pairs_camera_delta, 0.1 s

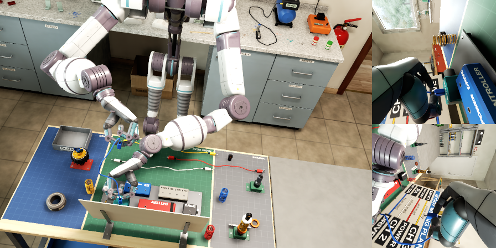R -230 77 1157, -14 98 -12, 99 14 1, 1, tips 23 41 133, 27 71 136, 9 55 81. L -261 299 1313, 1 97 -23, 95 6 29, 10, tips 24 -37 133, 26 -79 135, 9 -54 93. Base. Camera 1293, 10 -66 -74

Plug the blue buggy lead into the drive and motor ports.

R: position x=+0 y=+1 z=+1 rotation rx=+0.1 ry=+0.0 rz=+0.0 grip=-1 thumb thumb_x=+0 thumb_y=+3 thumb_z=-1 index index_x=+0 index_y=-3 index_z=-2 middle middle_x=+0 middle_y=+0 middle_z=+0 | L: position x=-2 y=-16 z=+8 rotation rx=+0.1 ry=+0.0 rz=+0.0 grip=-1 thumb thumb_x=+0 thumb_y=-1 thumb_z=+0 index index_x=+0 index_y=+0 index_z=+0 middle middle_x=+0 middle_y=+0 middle_z=-1 | base forward=+0 left=+0 turn_left=+0.0
